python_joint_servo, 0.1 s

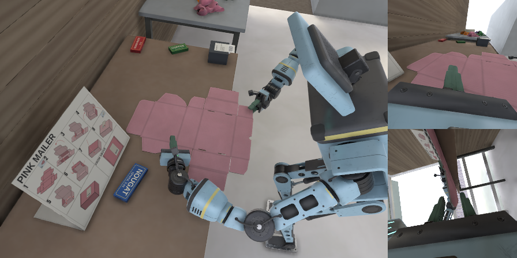R joints 85 80 -104 126 49 35 -90, 387 -201 782, 51 86 0, -1 1 -100, 36. L joints 89 32 -52 65 -41 48 -94, 697 122 857, 34 -94 -8, -93 -32 -18, 0. Torso joints 301. Base. Camera 525 801 1762, 8 -64 -77, -98 -20 6
right.servo_j([1.477, 1.404, -1.809, 2.191, 0.855, 0.618, -1.570])
right.gripper.move(0.036)
left.servo_j([1.548, 0.565, -0.913, 1.133, -0.713, 0.840, -1.644])
left.gripper.move(0.000)
torso.move(0.301)
base.move(0.000, 0.000, 0.000)

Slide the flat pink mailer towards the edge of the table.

right.servo_j([1.470, 1.421, -1.813, 2.200, 0.844, 0.627, -1.569])
left.servo_j([1.548, 0.565, -0.913, 1.134, -0.713, 0.839, -1.643])
